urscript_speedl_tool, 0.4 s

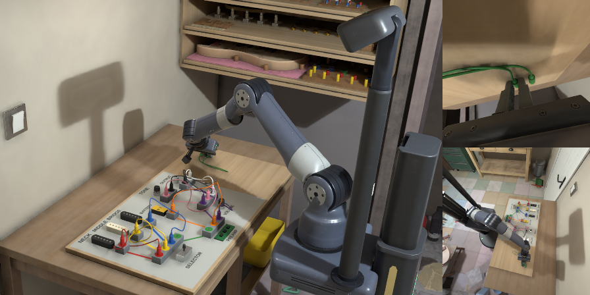R 1 1002 2054, 25 71 66, -93 0 36, 11. Base. Camera 1035, 2 43 90, 100 -5 0

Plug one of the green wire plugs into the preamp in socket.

speedl(in_tool([-0.029, 0.002, -0.028, 0.01, 0.00, 0.00]), a=5)
rq_move(255)
set_base([0.000, 0.000, 0.000])
